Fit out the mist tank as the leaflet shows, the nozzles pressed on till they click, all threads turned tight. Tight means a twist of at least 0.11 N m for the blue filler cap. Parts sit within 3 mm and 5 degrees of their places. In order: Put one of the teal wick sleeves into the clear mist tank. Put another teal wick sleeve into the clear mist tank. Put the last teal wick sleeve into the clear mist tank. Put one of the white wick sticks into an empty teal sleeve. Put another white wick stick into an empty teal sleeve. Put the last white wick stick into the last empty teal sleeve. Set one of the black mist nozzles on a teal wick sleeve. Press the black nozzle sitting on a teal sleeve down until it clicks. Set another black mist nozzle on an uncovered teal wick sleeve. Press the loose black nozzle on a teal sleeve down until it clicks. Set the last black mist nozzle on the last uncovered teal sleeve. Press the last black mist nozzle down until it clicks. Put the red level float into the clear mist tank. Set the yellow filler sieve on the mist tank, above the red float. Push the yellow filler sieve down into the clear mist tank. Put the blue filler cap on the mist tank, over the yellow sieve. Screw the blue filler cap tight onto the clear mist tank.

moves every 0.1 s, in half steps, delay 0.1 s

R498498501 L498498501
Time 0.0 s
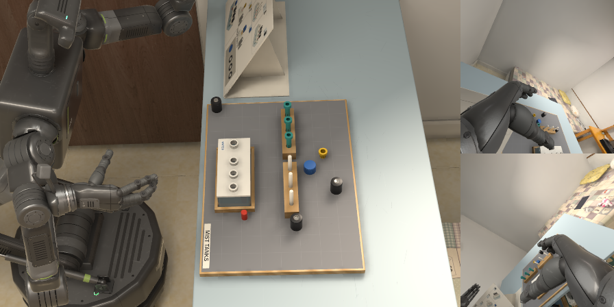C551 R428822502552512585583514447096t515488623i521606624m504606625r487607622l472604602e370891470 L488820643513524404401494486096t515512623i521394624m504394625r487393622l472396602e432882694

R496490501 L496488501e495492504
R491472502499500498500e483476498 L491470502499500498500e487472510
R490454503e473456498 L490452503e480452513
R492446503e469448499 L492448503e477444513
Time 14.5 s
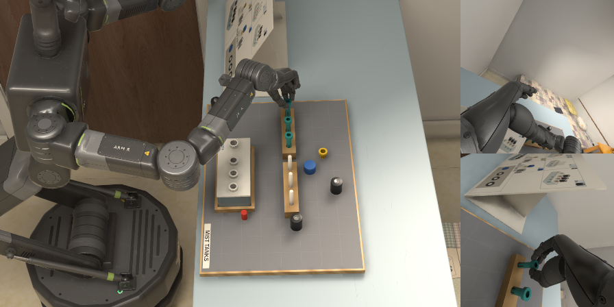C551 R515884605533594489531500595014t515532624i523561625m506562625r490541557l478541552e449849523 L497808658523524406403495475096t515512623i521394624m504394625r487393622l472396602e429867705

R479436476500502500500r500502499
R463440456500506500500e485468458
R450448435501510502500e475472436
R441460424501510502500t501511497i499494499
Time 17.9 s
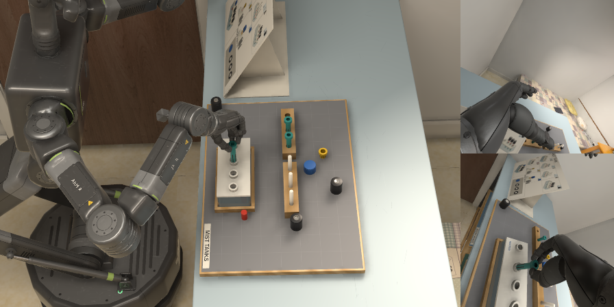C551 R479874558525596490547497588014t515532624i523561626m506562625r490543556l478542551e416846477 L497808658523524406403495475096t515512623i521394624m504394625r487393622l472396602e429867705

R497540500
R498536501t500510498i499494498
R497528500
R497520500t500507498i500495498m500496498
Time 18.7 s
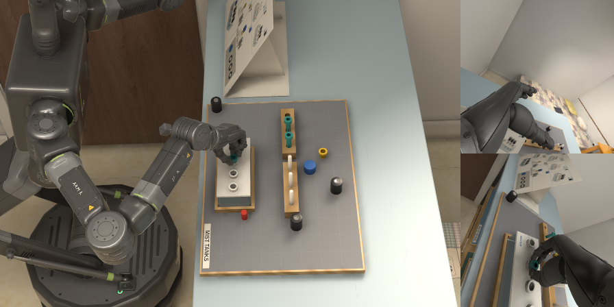C551 R478885558525596490547497588016t515531624i524561626m506562625r490543556l478542551e415851476 L497808658523524406403495475096t515512623i521394624m504394625r487393622l472396602e429867705

Rt500498500i500503500m500503500
Rt500496500i500506500m500504500r500499501l500499501
Rt500497500r500500503
Ri500503500r500499504l501498505
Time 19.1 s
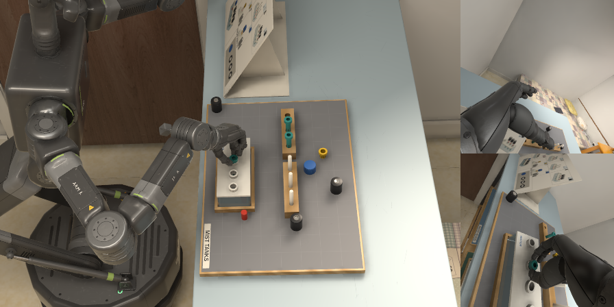C551 R478885558525596490547497588022t515528624i523565626m506566625r490543556l478542551e415851476 L497808658523524406403495475096t515512623i521394624m504394625r487393622l472396602e429867705

Rr500497505l501499504
Rr500498506l501498504
Rl501498503
Rr500501503l501499503
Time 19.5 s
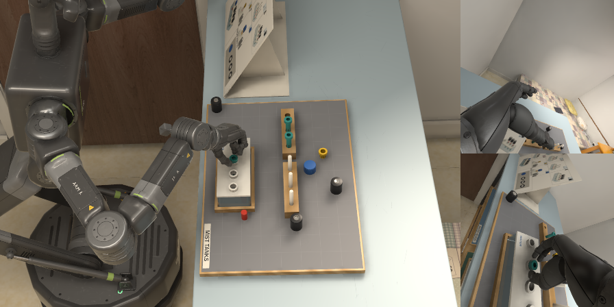C551 R478885558525596490547497588026t515526624i523568626m506568625r490540562l479539556e415851476 L497808658523524406403495475096t515512623i521394624m504394625r487393622l472396602e429867705

Rr500500502
Rr500500502
Rl500501501
R498490501
R498474501e504484502
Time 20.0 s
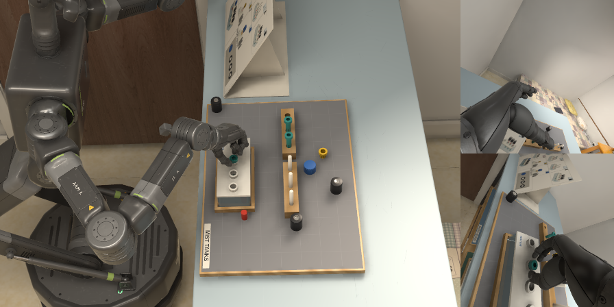C551 R478885558525596490547497588027t515526624i523568626m506568625r490540566l479539559e415851476 L497808658523524406403495475096t515512623i521394624m504394625r487393622l472396602e429867705

R509462508t500497500i500503500m500503500
R526462523499498498500
R543472542498494497500
R562478556496494495500
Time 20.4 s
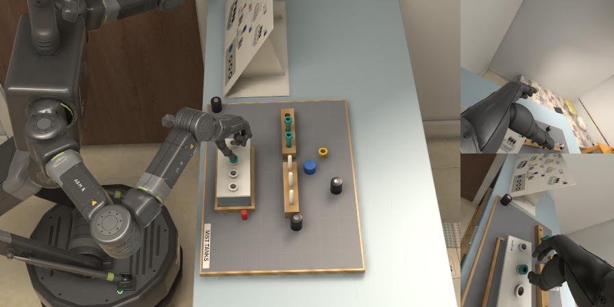C551 R482879561526596490546497589031t515524624i523570626m506570625r490541566l479539559e418848478 L496808658523524406403495475096t515512623i521394624m504394625r487393622l472396602e429867705

R570484564495494497500
R574490569495494497500
R575496571496494495500
R574500569496494495500e559492578
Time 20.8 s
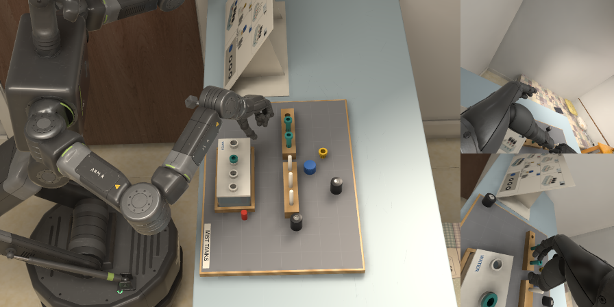C551 R497876575528595488542499591032t515523624i523571626m506570625r490541566l479539559e433847492 L497808658523524406403495475096t515512623i521394624m504394625r487393622l472396602e429867705

R570504564496494495500
R563510558498496494500
R550516545498496494500
R532520528
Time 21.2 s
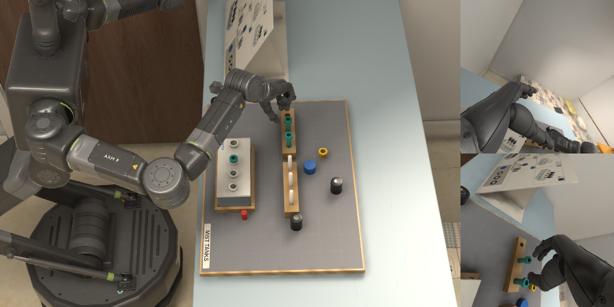C551 R511878588531594487539500592032t515523624i523571626m506570625r490541566l479539559e443846508 L497808658523524406403495475096t515512623i521394624m504394625r487393622l472396602e429867705

R515516513
hold
hold
R498498497
